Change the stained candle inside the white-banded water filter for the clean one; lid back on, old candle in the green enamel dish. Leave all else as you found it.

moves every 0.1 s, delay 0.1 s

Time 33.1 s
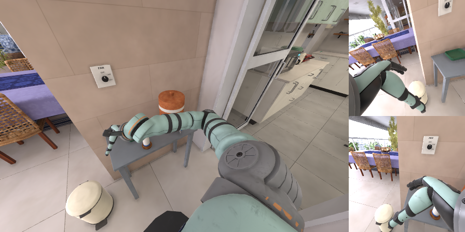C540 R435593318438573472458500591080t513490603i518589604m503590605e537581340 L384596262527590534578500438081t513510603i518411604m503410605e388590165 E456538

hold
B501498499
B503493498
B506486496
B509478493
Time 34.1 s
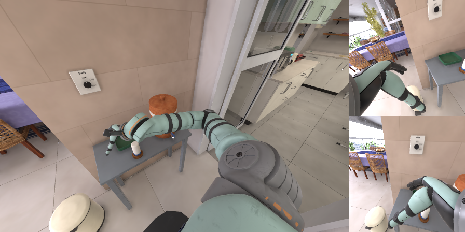C540 R435593319438573472459500591080t513490603i518589604m503590605e536581338 L384596262527590534578500438081t513510603i518411604m503410605e387590163 E456538

B523445483
B524442482
B526439480
B527437479
B527435480
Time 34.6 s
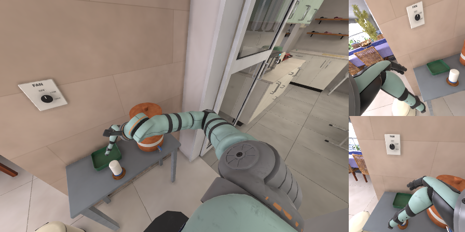C540 R435593319438573472458500591080t513490603i518589604m503590605e535581337 L384596262527590534578500438081t513510603i518411604m503410605e387590161 E456538

B527434480
B528435479
B528436479
B527437480
B525439481
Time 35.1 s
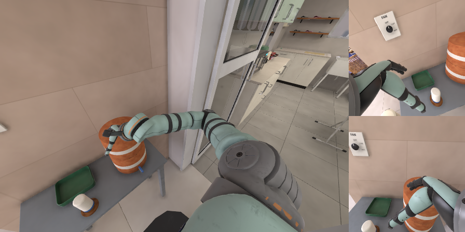C540 R435593318438573472458500591080t513490603i518589604m503590605e535581336 L384596262527590534578500438081t513510603i518411604m503410605e387590160 E456538

B524442482
B523446483
B521450484
B520454485
B518460487
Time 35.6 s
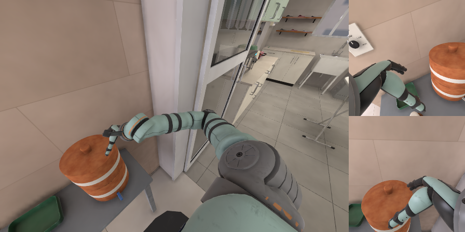C540 R435593318438573472458500591080t513490603i518589604m503590605e537581339 L384596262527590534578500438081t513510603i518411604m503410605e388590164 E456538

B515466489
B512472491
B509479493
B506485496
B503492498
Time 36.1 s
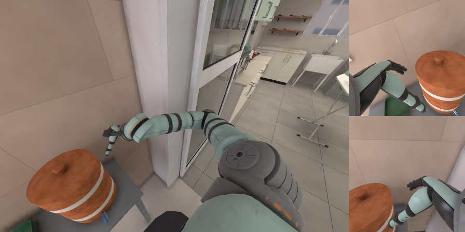C540 R435593318438573471458500591080t513490603i518589604m503590605e536581338 L384596261527590534578500438081t513510603i518411604m503410605e387590162 E456538

hold
hold
hold
hold
hold
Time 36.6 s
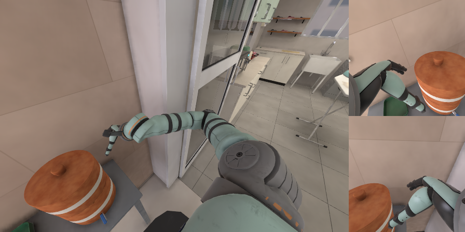C540 R435593319438573472458500591080t513490603i518589604m503590605e538581340 L384596262527590534578500438081t513510603i518411604m503410605e388590166 E456538

hold
hold
hold
hold
E508501
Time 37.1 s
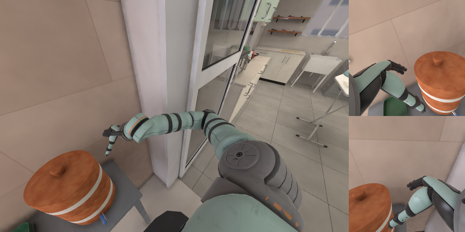C540 R435593318438573472458500591080t513490603i518589604m503590605e537581340 L384596262527590534578500438081t513510603i518411604m503410605e388590165 E456538

E530506
E563512
E596517
E619521
E629523
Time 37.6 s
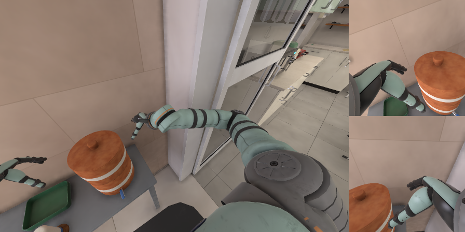C544 R472591335432573495493500600080t513490603i518589604m503590605e575579319 L404594300537590522552500414081t513510603i518411604m503410605e374588208 E477541

E624523
E603519
E570513
hold
hold
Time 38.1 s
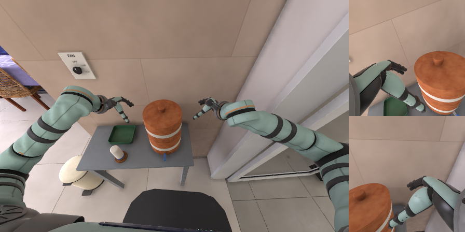C549 R528589335438573528541500591080t513490603i518589604m503590605e611577272 L451592337543590502504500400081t513510603i518411604m503410605e381586270 E505547

hold
hold
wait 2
R499499500m500499500
R490498503500500499500t500506501i500494501m500494500
R479498507499500498500t500511501i500489501m500488500
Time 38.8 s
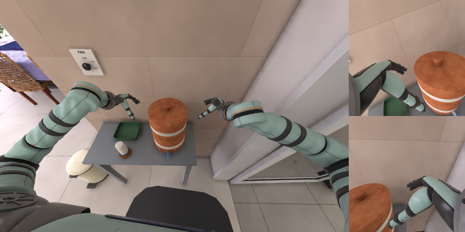C550 R529589335439574530544500590080t513491604i518588605m503588605e611577271 L455592338543590501501500400081t513510603i518411604m503410605e382585274 E507547

R469497511498500497500t500511501i500488501m500488500
R462498514498500496500t500511500i500490500m500489500
R458499516499500496500t500511501m500497500
R458501516499500496500t500501500i500500499m500499500
R461506515499500496500t500505500i500498500m500498500
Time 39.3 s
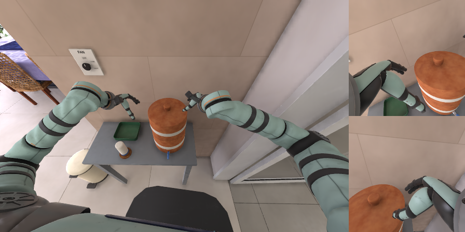C550 R509589344445579527544500590055t513507605i518574605m504575605e591577287 L455592338543590501501500400081t513510603i518411604m503410605e383585274 E507547

R465510514499500496500t501519498i500488500m500492500e463497517
R473509511499500497500t500499499i500498500m500498500
R482506508t500495500
R491503504500500500500m500502500
hold
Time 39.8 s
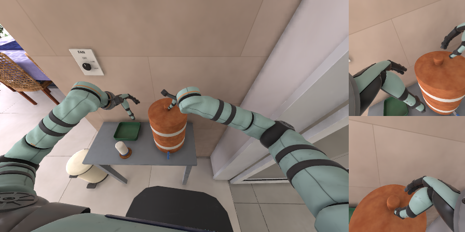C550 R497594350448582525544500590050t513508605i518571605m504572605e578576292 L455592338543590501501500400081t513510603i518411604m503410605e383585274 E507547

hold
hold
hold
hold
R502499499
hold
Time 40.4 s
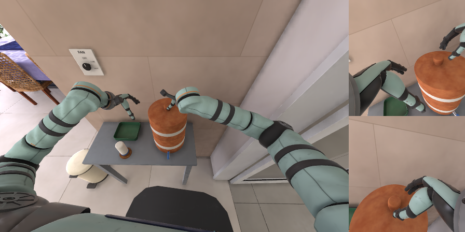C550 R496594350448582525544500590054t513506605i518572605m504573605e577576293 L455592338543590501501500400081t513510603i518411604m503410605e383586274 E507547

R502498498
hold
hold
hold
R495508502
R489517504
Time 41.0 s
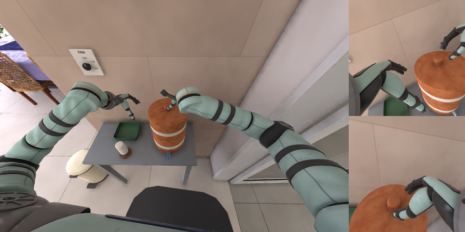C550 R496595350448582525544500590054t513506605i518572605m504573605e576577292 L455592338543590501501500400081t513510603i518411604m503410605e383586274 E507547

R487520505500501499500
R488517504
R493509502
hold
hold
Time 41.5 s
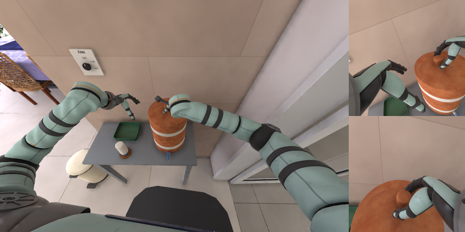C550 R491604353449582526545500589054t513506605i518572605m504573605e571580292 L455592338543590501501500400081t513510603i518411604m503410605e383585273 E507547

R502498498t500501500i500497500m500497500
Rt500504500i500494500m500495500
Rm500495500
Rt500504500i500495500m500495500
Rt500503500i500495500m500495500
